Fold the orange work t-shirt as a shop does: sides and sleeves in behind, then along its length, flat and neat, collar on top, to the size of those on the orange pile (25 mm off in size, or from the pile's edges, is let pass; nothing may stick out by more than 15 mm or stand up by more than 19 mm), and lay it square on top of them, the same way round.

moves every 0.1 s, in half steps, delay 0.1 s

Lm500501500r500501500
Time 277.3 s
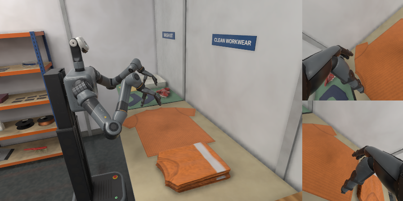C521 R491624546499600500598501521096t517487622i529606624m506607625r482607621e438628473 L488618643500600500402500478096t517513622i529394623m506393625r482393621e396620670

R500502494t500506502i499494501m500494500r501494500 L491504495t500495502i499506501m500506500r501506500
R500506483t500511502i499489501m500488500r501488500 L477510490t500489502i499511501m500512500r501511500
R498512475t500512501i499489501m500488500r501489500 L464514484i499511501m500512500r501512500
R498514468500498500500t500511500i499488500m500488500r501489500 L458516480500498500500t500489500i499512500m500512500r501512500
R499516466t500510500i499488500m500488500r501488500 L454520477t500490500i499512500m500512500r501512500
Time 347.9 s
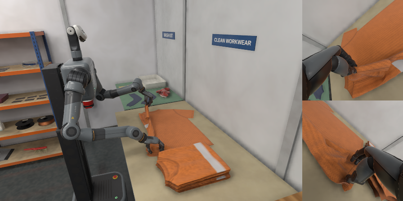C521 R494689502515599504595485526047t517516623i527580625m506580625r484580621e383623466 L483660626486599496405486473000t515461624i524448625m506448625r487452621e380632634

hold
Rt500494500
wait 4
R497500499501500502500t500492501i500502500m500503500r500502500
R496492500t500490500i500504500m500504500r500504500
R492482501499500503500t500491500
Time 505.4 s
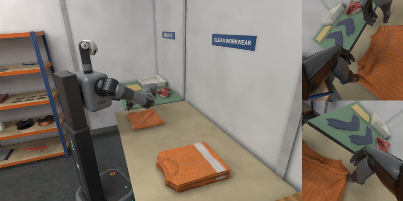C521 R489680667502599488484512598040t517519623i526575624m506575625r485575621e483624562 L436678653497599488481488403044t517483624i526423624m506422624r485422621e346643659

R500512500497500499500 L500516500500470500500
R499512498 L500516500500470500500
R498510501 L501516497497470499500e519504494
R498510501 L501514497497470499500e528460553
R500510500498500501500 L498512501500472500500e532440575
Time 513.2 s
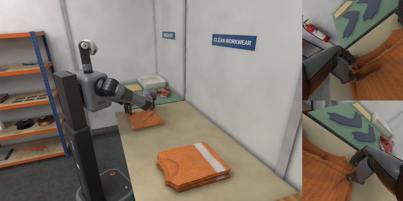C521 R489690667502600491483510598035t517520623i526572624m506571625r485572621e481628561 L436689652503600491530490405039t517481624i526426624m506426625r485426621e360637666

R502502495497500499500t500504500i500496500m500495500r500496500 L502502495497500499500t500496500i500504500m500505500r500505500
R502502495i500496500m500495500r500495500 L502502495t500496500i500504500m500505500r500505500
R500500496497500499500t500503500i500496500m500495500r500495500 L502500495497500499500t500496500i500504500m500505500r500505500
R501502493496500500500t500503500i500496500m500495500r500495500 L502500495497500499500t500496500i500504500m500505500r500505500
R501502493t500503500i500496500m500495500r500495500 L502502495497500499500t500495500i500504500m500505500r500505500
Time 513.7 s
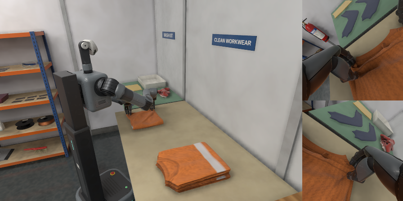C521 R489690665502599488484512598023t517526623i525566625m506564625r486565621e481628561 L437689650504599489530488405027t517476624i526431624m506434625r486433621e360637666

R502502495496500500500t500503500i500495500m500495500r500495500 L502502495497500499500t500495500i500504500m500505500r500505500
R500500496496500500500t500504500i500495500m500494499r500495500 L501500493497500499500t500495500i500504500m500505500r500505500
R500500496496500500500i500495500m500494499r500495500 L501500493496500500500t500495500i500504500m500505500r500505500
R501502493495500498500t500504500i500495500m500494500r500495500 L502502495496500500500t500495500i500505500m500505500r500505500
R502502495495500498500t500505500i499494500m500495500r500495500 L502500495495500498500t500495500i500505500m500505500r500505500
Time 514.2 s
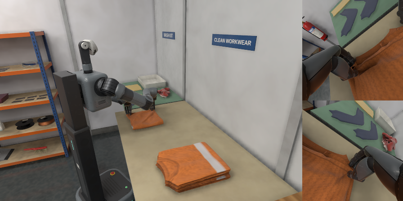C521 R489690664502599484484516597012t517530623i525560625m506556624r487557621e482627561 L437689649505599486530485406013t517469624i525437625m506441625r486441621e360637665

R501500497496500500500t500505500i499494500m500495500r500495500 L502500495t500494500i499505500m500505500r500505500
Rt500505500i499493500m500494500r500495500 L500502496497500499500t500494500i499506500m500506500r500505500
Rt500506500i499493499r500495500 L501502497497500499500t500493499i499506499m500506499r500505500
Rt500507499i499494498m500496499 Lt500495499i499508499m500506499r500505500
Rt500508500 L500500500t500496499i499508499
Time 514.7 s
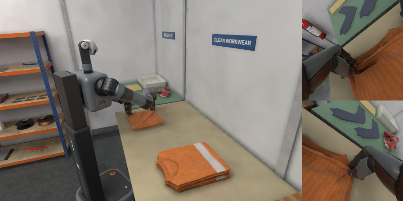C521 R489690663503598481484519597000t517534624i524551625m506550626r487548621e482626562 L438689647506598482530481406004t516466625i524443625m506448626r487450621e359638665

Rt501511497i500495498m500495497 Lt501494498i500505499m500503498
Rt503526490i499486494m500491495 L500502500t502478493i499510495m500507496
Rt505539480i498477489m500487492 Lt505464485i499518491m500511494
Rt506541478i498476488m500486492 Lt507456477i498523488m500514492
L500500500
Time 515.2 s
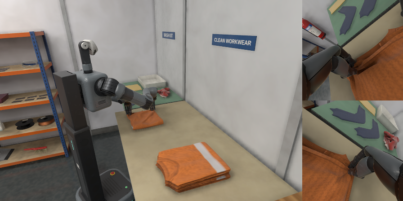C521 R489690663503598481484519597000t516537624i524549624m506550625r487547621e482626562 L438689647506598482530481406000t516464624i524446625m506449626r487452621e359638665

Rt507540478
Ri498478488
R500502500
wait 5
R500500500
R500496500 L500496500
R501492497 L500492500
R501490497 L502490499
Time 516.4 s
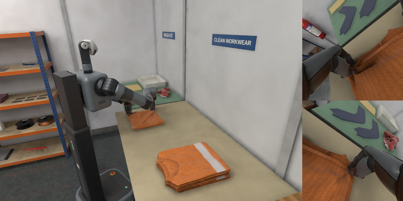C521 R489690663503598481484519597000t515538624i523546624m506550625r487547621e482626562 L438688647506598482530481406000t515463624i524446625m506448626r487452621e359638665

R501488497 L501488497
R499488498 L501488497
R499488498 L499488498
R502488499 L500488500
R502488499 L500488500e506490510
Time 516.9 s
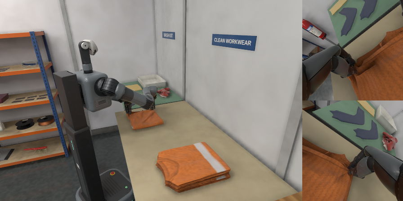C521 R489687662503598481484519597000t515538624i523546624m506550625r487547621e483626561 L438685647506598482530481406000t515463624i524446625m506448626r487452621e359638665

R499488498 L501488497e509484516
R499490498 L499490498e508484514
R500494500 Le504490509
R500496500
hold
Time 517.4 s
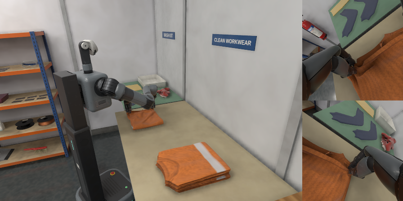C521 R489684662503598481484519597000t515538624i523546624m506550625r487547621e484625560 L438683647506598482530481406000t515463624i524446625m506448626r487452621e361635668

hold
hold
hold
R500504500504500500500 L500502500
R500508500507500501500 L500506500
R500510500509500501500 L500510500
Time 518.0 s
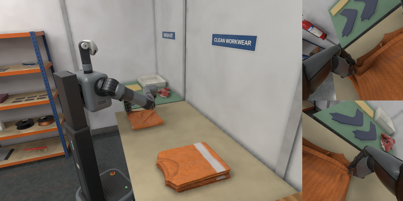C521 R489684662503598483484517597000t515538624i523546624m506550625r487547621e484625560 L438683647506598482530481406000t515463624i524446625m506448626r487452621e361635668

R500512500511500500500 L500512500
R500514500512500502500 L499514503
R501512502510500503500 L499514503
R501510502510500503500 L500510500
R500508500509500501500 L500508500
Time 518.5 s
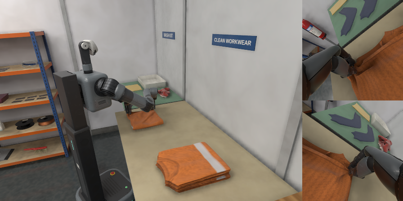C521 R489688663501600493484507598000t515538624i523546623m506550625r487547621e483629555 L438687647506598482530481406000t515463624i524446625m506448626r487452621e360635667

R500506500
hold
hold
R500500500
L500502500
hold
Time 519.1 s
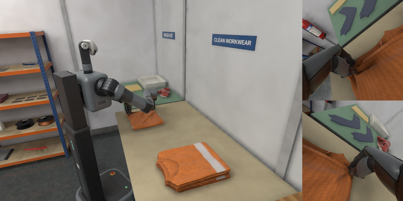C521 R489688663501600495484505599000t515538624i523546623m506550625r487547621e482630555 L438687647506598482530481406000t515463624i524446625m506448626r487452621e360635667

hold
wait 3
R500500500503500501500t507538479i498480489m500487492r500501500
R501500502505500502500t505524489i500496498m500497497r499509501
R501500504505500502500t502498498i501514501m500514499r498521502
R500500504504500500500t501479501i502525502m500520500r498523501
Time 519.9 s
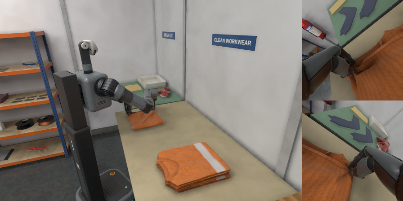C521 R490688663500600498484502599000t515540622i524551624m506555625r487557622e482630554 L438687647506598482530481406000t515463624i524446625m506448626r487452621e360635667

R498500505504500500500t502475501i503527500m500523500r498519499
R500498504504500500500m500515500
R500498504505500502500t501490499i501507499m500506499
R500498504505500502500t500495500i500501500m500501500
R500500504504500500500t500499500
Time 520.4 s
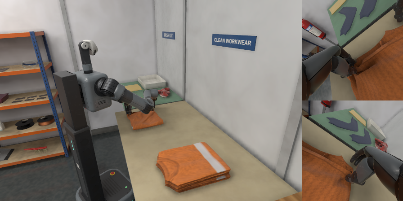C521 R489688665499600502484498599044t517516623i526577624m506576624r485576621e482631553 L438687647506598482530481406000t515463624i524446625m506448626r487452621e360635667

R500500504506500500500t500502500
R500500504507500501500
R500498504
R500498504503500501500t499502500
R500498504
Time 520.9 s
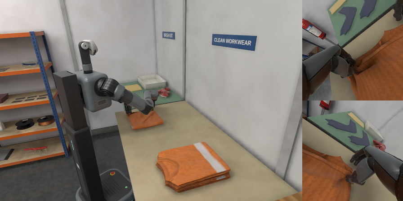C521 R489688666499600506484493598043t517517623i526576625m506576625r485576621e481632553 L438687647506598482530481406000t515463624i524446625m506448626r487452621e360635667

R500500504
R500498506
R500498506
R500500504
R499500503
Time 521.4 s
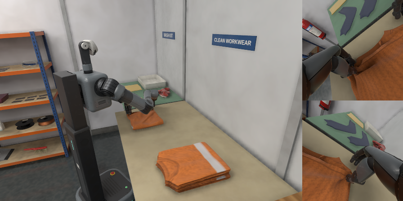C521 R489687668498600507484493598042t516518623i526576625m506576625r485576621e481631554 L438687647506598482530481406000t515463624i524446625m506448626r487452621e360635667

hold
hold
hold
R498502501496500500500
R498504501490500497500
R498504501485500495500
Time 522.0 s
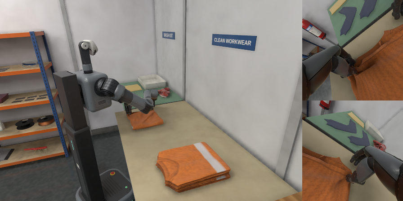C521 R489688668499600504484496599042t516518623i526576625m506576625r485576621e481631555 L438687647506598482530481406000t515463624i524446625m506448626r487452621e360635667

R498506501481500497500
R499506503481500497500
R497506503481500495500
R498506501483500496500
R498504501486500497500
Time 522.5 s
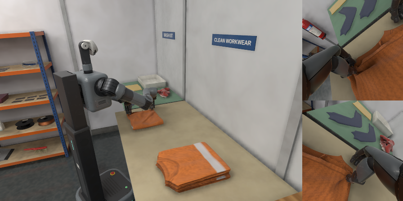C521 R489690668502599487484513598042t516518623i526576625m506576625r485576621e480627563 L438687647506598482530481406000t515463624i524446625m506448626r487452621e360635667

Rt501499501
hold
hold
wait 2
R500502500
R500504500498500501500t500500499
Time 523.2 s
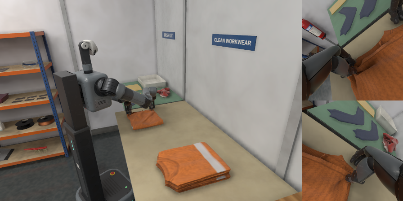C521 R489690668503598483484518597043t517517624i526576625m506576625r485576621e480626566 L438687647506598482530481406000t515463624i524446625m506448626r487452621e360635667

hold
hold
hold
hold
Rt500501500
hold
hold
hold
hold
hold
Rt500500501
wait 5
Rt500500499
hold
hold
hold
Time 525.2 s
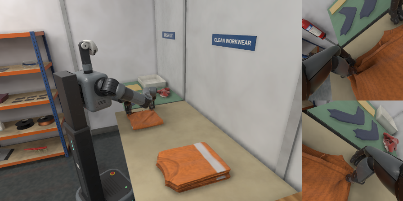C521 R489690668503598482484518597042t517517623i526576625m506576625r485576621e479626566 L438687647506598482530481406000t515463624i524446625m506448626r487452621e360635667

R501502497t500505500i500495500m500495500r500495500
R502502495t500504500
R501502493t500504500i500495500m500494500r500495500
R501502493497500499500t500504500i500495500m500494500r500495500
Ri500495500m500494500r500495500
R500500496496500500500t500503500i500495500m500494500r500495500
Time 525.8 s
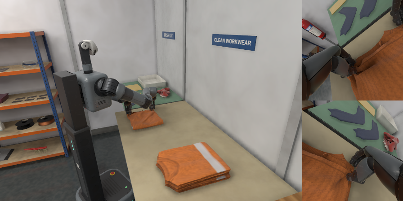C521 R489690666503598481484519597031t517522623i526570625m506569625r485570621e480626565 L438687647506598482530481406000t515463624i524447625m506448626r487452621e360635667

R500502494493500499500t500503500i500495500m500494500r500495500
R500502496493500499500t500503500i500495500m500494500r500495500
R502502495493500499500t500504500i500495500m500494499r500495500
R502502495491500499500t500504500i500495500m500494499r500494500
R500502496490500497500t500504500i500495500m500494500r500494500
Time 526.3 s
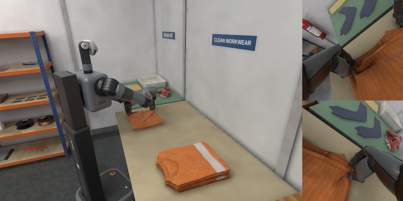C521 R489691665504597475484525595017t517527623i525561625m506559625r486561621e480625568 L438687647506598482530481406000t515463624i524447625m506448626r487452621e360635667

R500502496490500497500t500505500i499495500m500495500r501494500
R502502495491500499500t500505500i499494500m500495500r501494500
R501502493493500499500t500505500i499494500m500494500r501494500
R500502496495500498500t500506500i499493500m500494500r501494500
R501502497t501507500i499493499
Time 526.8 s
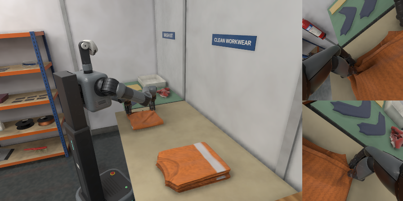C521 R489691663505595468484533593006t516531624i524555625m506552625r487552621e479623570 L438687647506598482530481406000t515463624i524447625m506448626r487452621e360635667

Rt501507499m500496499
R501500497t501505499m500498499
Rt502519494i499489496m500493497
Rt504532486i498481492m500489494
R500502500t507541478i498476487m500486492
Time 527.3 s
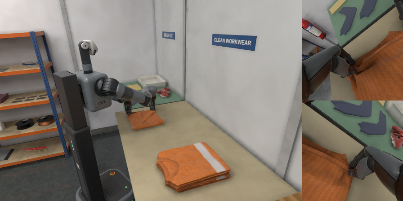C521 R490691663506594467485534593000t516534624i524550625m506549626r487548621e479623570 L438687647506598482530481406000t515463624i524447625m506448626r487452621e360635667

Rt507541479i498477488
Rt507540479
hold
Rt508539479
Ri498477487
R498502501
Rt508539479
hold
R500498500 L500498500
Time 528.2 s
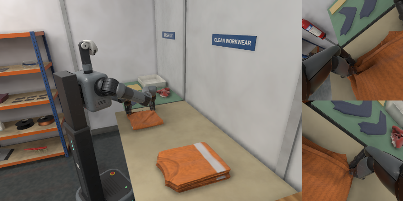C521 R489691663506594467485534593000t514537623i524548624m506550626r487548621e479623570 L438687647506598482530481406000t515463624i524447625m506448626r487452621e360635667

R500494500 L500494500
R501492497503498501500 L500492500501500502500
R501490497505498502500 L501490497
R501488497 L502490495
R502488495504500500500 L501490497502500499500
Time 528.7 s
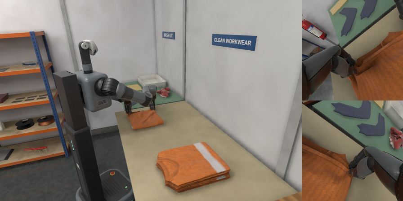C521 R489689663505595469483531593000t514538623i524548624m506550626r487548621e480623569 L438685647505598482530482406000t515463624i524447625m506448626r487452621e361635667

R500488496504500500500 L499490498503500501500e507492506
R501490497504500500500 L501490497e509488507
R502488499504500500500 L502490499e508486510
R501488497503500501500 L501492497e510484513
R499488498503500503500 L501492497503500501500e512482514
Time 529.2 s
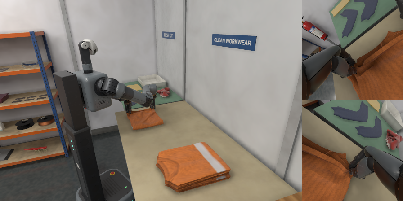C521 R490685662505596473483528595000t514538623i524548624m506550626r487548621e482623565 L438683646505599484530483406000t515463624i524447625m506448626r487452621e363632670

R499488498505500502500 L499490498e512482513
R500488496504498500500 L499490498e510482513
R500490496 L499490498e510482513
R499488498503500501500 L501488497501502502500e511482511
R501488497505500502500 L499490498e510484509
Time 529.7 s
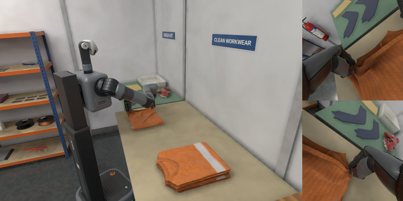C521 R490683661504597476482525595000t514538623i524548624m506550626r487548621e483624563 L439680646504599485530484406000t515463624i524447625m506448626r487452621e365628673

R501490497 L499492498503500501500e510484509
R501490497503500501500 L501492497e510486509
R499492498503500501500 L502492499e507488506
hold
hold
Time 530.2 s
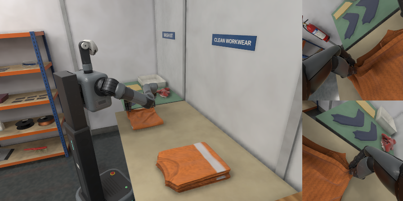C521 R490680661503598479482521596000t514538623i524548624m506550626r487548621e484624560 L439678646504599486530486406000t515463624i524447625m506448626r487452621e368624675

R500500500
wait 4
R500498500
R500492500 L500494500
R500484500e502484499 L500482500e500484500
R500472500e500470500 L500472500e500468500
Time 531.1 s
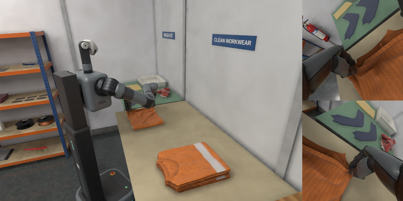C521 R490679661503598479482521596000t514538623i524548624m506550626r487548621e484624560 L439677646504599486530486406000t515463624i524447625m506448626r487452621e368624675

R500462500e500460500 L499462498e500460500
R499454498e502458499 L497454499e500460500
R500448500e502458499 L500448500e500458500
R500454500e500458500 L500454500e500458500
R500456500e500458500 L500456500e500458500
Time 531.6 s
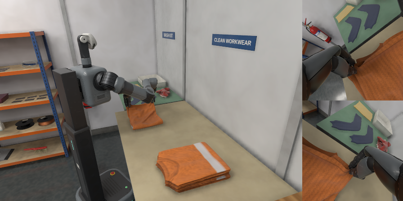C521 R490667661503598479482521596000t514538623i524548624m506550626r487548621e485613560 L439665646504599486530486406000t515463624i524447625m506448626r487452621e368614675

R500458500e502458499 L498458501e500458500
R500460500e500460500 L500460500e500460500
R500460500e500460500 L500460500e500460500
R500462500e499462498 L500462500e500460500
R500460500e499462498 L500460500e500460500
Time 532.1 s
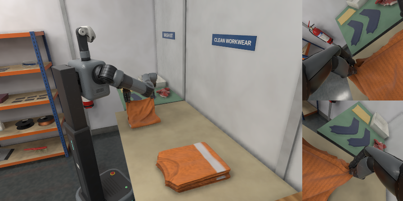C521 R490656661503598479482521596000t514538623i524548624m506550626r487548621e485602560 L439654646504599486530486406000t515463624i524447625m506448626r487452621e368603675

R500462500e499460498 L500462500e500460500
R500460500e500460500 L499460498e500460500
R499458498e500460500 L499460498e500460500
R499458498e499460498 L500458500e498460501
R500460500e500458500 L498458501e498458501
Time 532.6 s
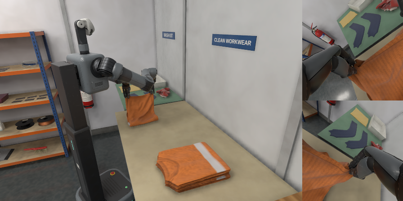C521 R490645661503598479482521596000t514538623i524548624m506550626r487548621e485591560 L439643645504599486530486406000t515463624i524447625m506448626r487452621e368592675

R500460500e500458500 L498458501e498458501
R500458500e500458500 L500458500e500458500
R500458500e500458500 L500460500e500458500
R500462500e500460500 L500462500e500460500
R500468500e498464501 L500468500e499462498
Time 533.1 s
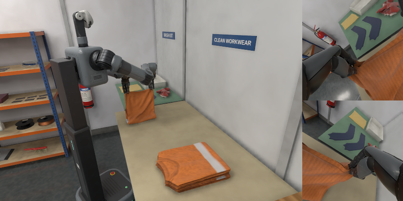C521 R490634661503598479482521596000t514538623i524548624m506550626r487548621e485580560 L439632646504599486530486406000t515463624i524447625m506448626r487452621e368580675

R500478500e497472499 L499478498e499470498
L499490498
hold
hold
hold
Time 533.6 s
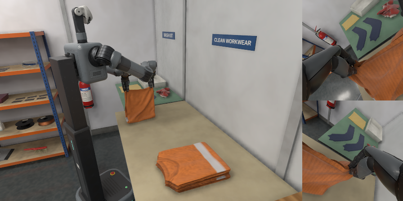C521 R490630661503598479482521596000t514538623i524548624m506550626r487548621e484574560 L439628645503599486530486406000t515463624i524447625m506448626r487452621e368575675

hold
hold
hold
hold
hold
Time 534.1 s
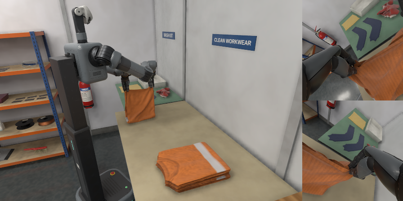C521 R490630661503598479482521596000t514538623i524548624m506550626r487548621e484574560 L439628645504599486530486406000t515463624i524447625m506448626r487452621e368575675

hold
hold
hold
R497478499502500499500 L500480500502500499500e510474513
R497458497504498499500 L500460500e519450525
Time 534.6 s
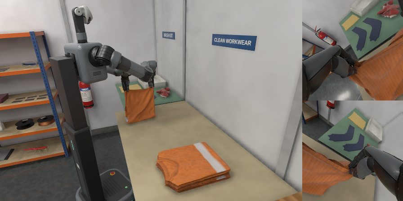C521 R490629661503598479482521596000t514538623i524548624m506550626r487548621e485574560 L439627646504599487530486405000t515463624i524447625m506448626r487452621e369572676

R500452496506498498500 L500452500504500499500e524438527
R502454495506500500500 L499454498504500500500e526440522
R500456496507500501500 L499456498505500502500e528440517
R501458493508500503500 L499458498506502504500e528440515
R502460488510504503500i498478488 L499460503508508503500e522442513
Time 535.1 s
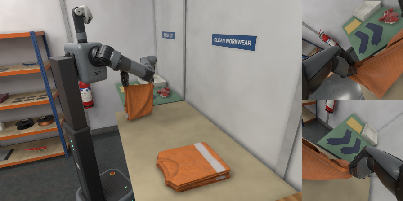C521 R490617660504599485481515597000t514538623i524548624m506550626r487548621e487572557 L439616645504600491530490405000t515463624i524447625m506448626r487452621e374559681

R504462483510510503500 L499460507510512503500e513452510
R504462477512514502500 L496462510510518503500e504456509
R504462473512518502500 L496464512510522503500e500448511
R503466471513522501500 L496466517510526503500e494442511
R503468469513524501500 L497466520512528502500e489448509
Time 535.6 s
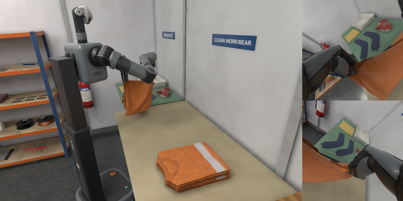C521 R491606654501600497496503600000t514538623i524547624m506550626r487548621e490574544 L438605649501600500512500401000t515463624i524447625m506448626r487452621e376542685

R501472465513526501500 L498470522512530502500
R500472463513530499500 L501472523511532500500
R497474465513530499500 L502474525511534500500
R495476465512530497500 L503474525510534498500e458492508
R493478466512528497500 L507476523509534496500e439554505
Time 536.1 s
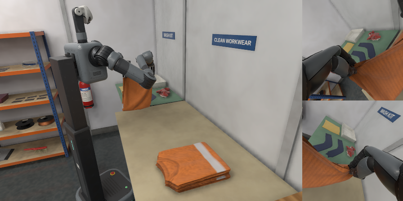C521 R491599646502600508520492598000t514538623i523547624m506550626r487548621e488577533 L438598655501599510484510402000t516463624i524447625m506448626r487452621e371534686

R491478467512528497500 L507480523509532496500e428598499
R490482470509526496500 L505484524509528496500e434596490
R490484474507524497500 L506484521507526495500e442574485
R492486480507520497500 L507486517507522495500e451564481
R493490483506516498500 L505488513507518497500e464546484
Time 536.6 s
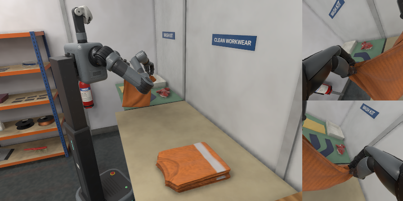C521 R489594638509598517544481588000t514538623i524547624m506550626r487548621e483583524 L441592662508598516456519412000t516463624i524446625m506448626r487452621e352556684

R494492485504512499500 L506492509506512498500
R496494491501508497500 L504494505501508497500
Le493500499
R500500500
L500500500502500499500
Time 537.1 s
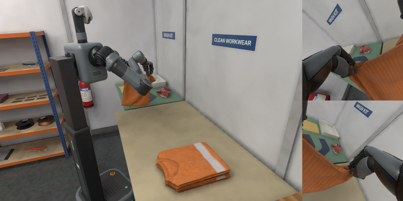C521 R488592636511598518549479585000t514539623i524547624m506550626r487548621e482584524 L442591663511598518451521415000t516463624i524446625m506448626r487452621e348558683

hold
hold
hold
hold
hold
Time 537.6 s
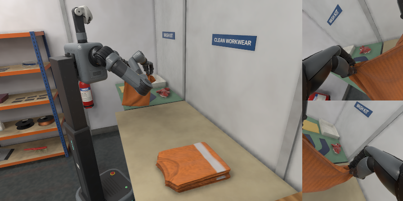C521 R488592636511598518549479585000t514539623i524547624m506550626r487548621e482584524 L442591663511598519451522416000t516463624i524446625m506448626r487452621e348558683

hold
hold
hold
hold
hold
hold
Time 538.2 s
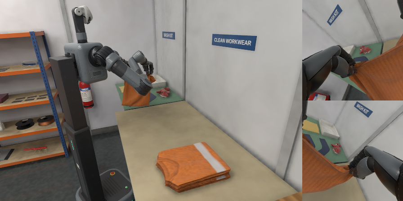C521 R488592636511598518549479585000t514539623i524548624m506551627r487548621e482584524 L442591663511598519451522416000t516463624i524446625m506448626r487452621e348558683

hold
hold
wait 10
R502500488501506502500 L505498496500504500500
R503500480503510501500 L510500492500508500500
R503502475502512499500 L513500488502512499500
